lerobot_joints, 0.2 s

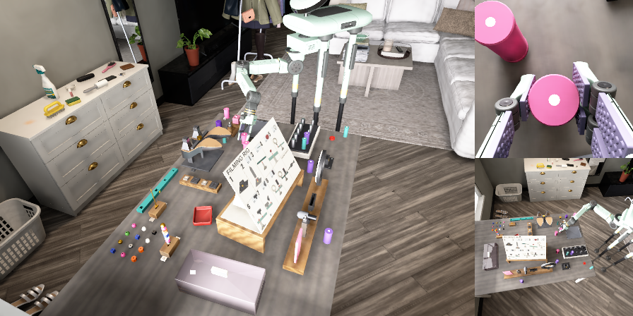R joints 20 94 -94 99 -111 66 54, 784 318 47, 43 26 -87, 51 -86 0, 36. Torso joints 611. Base. Camera 1404 1653 1063, -31 -72 -62, -90 44 -6
{"j1.pos": 20.0, "j2.pos": 93.9, "j3.pos": -94.5, "j4.pos": 99.2, "j5.pos": -110.7, "j6.pos": 65.9, "j7.pos": 54.3, "grip.pos": 30, "t1.pos": 610.9, "forward.pos": 0.0, "left.pos": 0.0, "turn_left.pos": 0.0}

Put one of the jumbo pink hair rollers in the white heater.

{"j1.pos": 19.8, "j2.pos": 96.5, "j3.pos": -91.4, "j4.pos": 99.6, "j5.pos": -107.2, "j6.pos": 68.3, "j7.pos": 53.4, "grip.pos": 23, "t1.pos": 611.0, "forward.pos": 0.1, "left.pos": -0.1, "turn_left.pos": 0.0}
